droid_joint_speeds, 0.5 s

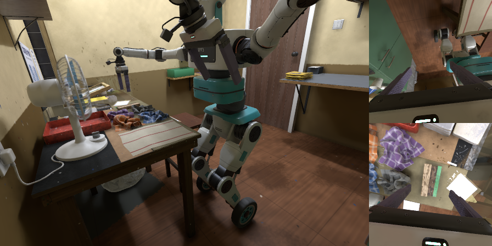R joints 79 82 -70 73 86 -98 -15, 404 -611 898, 0 0 -100, 11 -99 0, 128. L joints 138 52 -129 96 136 -115 39, 319 320 1050, -52 0 -85, 0 -100 0, 128. Torso joints 297. Base. Camera 714 744 1134, -47 -79 -38, -84 53 -6

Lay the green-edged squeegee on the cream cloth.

[-0.22, 0.00, -0.08, 0.01, 0.06, 0.29, 0.01, 0.14, 0.00, 0.00, 0.00, 0.00, 0.00, 0.00, 0.00, 0.00, 0.000, 0.000, 0.000, 0.000]
